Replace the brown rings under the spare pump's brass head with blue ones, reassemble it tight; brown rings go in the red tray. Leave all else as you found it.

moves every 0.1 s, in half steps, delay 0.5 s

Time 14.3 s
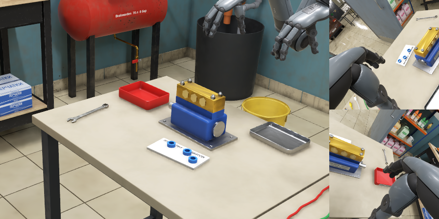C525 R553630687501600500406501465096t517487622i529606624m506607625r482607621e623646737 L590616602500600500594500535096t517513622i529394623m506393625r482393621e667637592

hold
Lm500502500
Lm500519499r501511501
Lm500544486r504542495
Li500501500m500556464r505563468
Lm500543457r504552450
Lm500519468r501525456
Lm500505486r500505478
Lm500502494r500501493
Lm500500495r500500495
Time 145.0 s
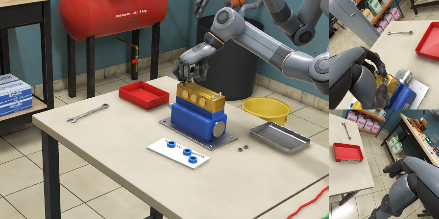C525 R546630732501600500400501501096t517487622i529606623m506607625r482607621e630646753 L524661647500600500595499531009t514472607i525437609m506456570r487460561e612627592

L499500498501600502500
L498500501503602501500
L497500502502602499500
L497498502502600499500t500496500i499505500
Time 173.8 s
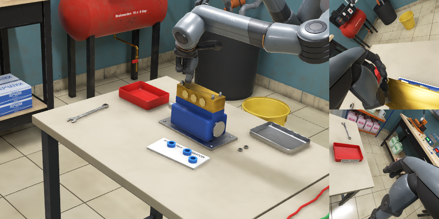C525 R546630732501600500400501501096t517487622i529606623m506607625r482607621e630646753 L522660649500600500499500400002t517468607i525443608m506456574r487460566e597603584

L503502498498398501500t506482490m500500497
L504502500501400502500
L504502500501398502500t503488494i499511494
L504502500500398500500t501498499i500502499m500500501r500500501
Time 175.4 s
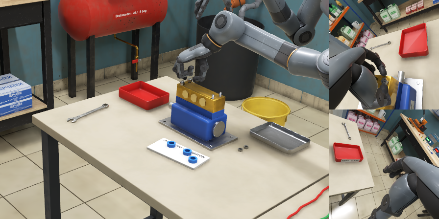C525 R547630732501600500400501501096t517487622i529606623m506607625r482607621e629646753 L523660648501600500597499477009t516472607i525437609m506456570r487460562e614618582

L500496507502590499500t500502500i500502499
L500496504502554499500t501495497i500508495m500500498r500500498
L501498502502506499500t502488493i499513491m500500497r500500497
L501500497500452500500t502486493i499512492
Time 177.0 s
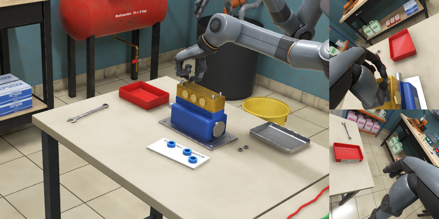C525 R546630732501600500400501501096t517487622i529606623m506607625r482607621e629646753 L522660647501600499594499467000t516467608i525444609m506456567r487460559e612613579

L501500497t501505500i501493500m500500501r500500501
Lt501502500m500500504r500500504
Lm500500505r500500505
L499500503500506500500i500499500m500500505r500500505
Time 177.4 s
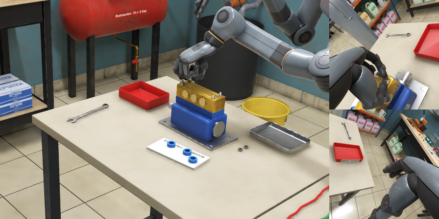C525 R546630732501600500400501501096t517487622i529606623m506607625r482607621e629646753 L523660648500600501596499529001t516467607i525443609m506456568r487460560e611624590

L498500501500540500500
L497500499500580500500m500500502
L499500498502598499500t501500500r500500501
L500500500502602499500e502430445
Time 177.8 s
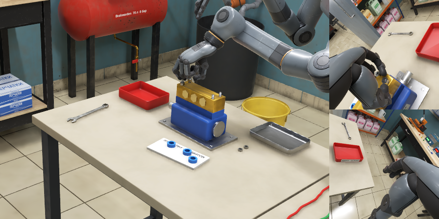C525 R547630732501600500400501501096t517487622i529606623m506607625r482607621e629646753 L523660647500600500595500531009t516472607i525437609m506456569r487460561e610624590

L497498502503600501500
L495498503503598501500t500498500i500502500
L498498504503598501500t500495500i500505500
L499496503502598499500
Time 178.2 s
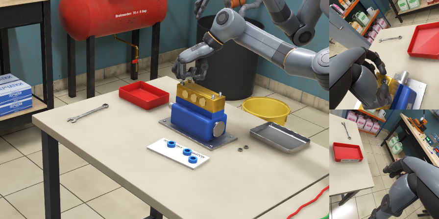C525 R546630732501600500400501501096t517487622i529606623m506607625r482607621e629646753 L523660648500600499600500501009t517472607i526436609m506456574r487460566e612620585

L499496503502598499500i500505500
L499496505503598501500t500498500
L500496504503570501500t500498498i499505497m500500499r500500499
Lt501491495i499511493m500500497r500500497
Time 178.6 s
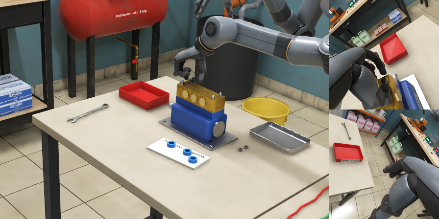C525 R546630732500600500400500501096t517487622i529606623m506607625r482607621e630646753 L522661648501600499575499434008t517471607i525436609m506456575r487460567e610606576

L502500499499474498500t503484491i499515489
L501500497499426498500t502487493i499512492m500500497r500500497
L502500496500404500500t502489496i499510495m500500497r500500497e557508459
L502500496500402500500t502487494i499512493m500500497r500500497e559532474
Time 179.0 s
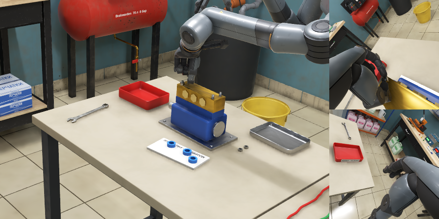C525 R546630732500600500400500501096t517487622i529606623m506607625r482607621e630646753 L522660648500600499512499401002t517467608i525441609m506456575r487460567e599601582

L502500499500402500500t503485493i499514492m500500497r500500497
L502500499501404502500t504483491i499516490m500500497r500500497e541552506
L503500501501402502500t505482490i499517489m500500497
L503500501500400500500t505483491i499516490m500500497r500499498
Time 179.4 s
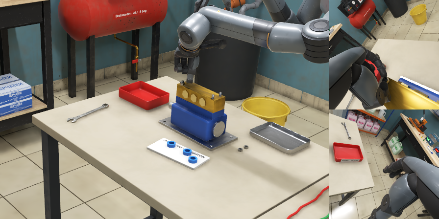C525 R546630732501600500400501501096t517487622i529606623m506607625r482607621e630646753 L522660648500600499525499403001t517467607i525442608m506456572r487460564e601601580

L503500501498398501500t502491496i499508495m500500499r500499500
L503500501498398501500t500501500i500500499m500500502r500500501
L503500501500424500500i500499500
L501500502500464500500t500502500i500498500
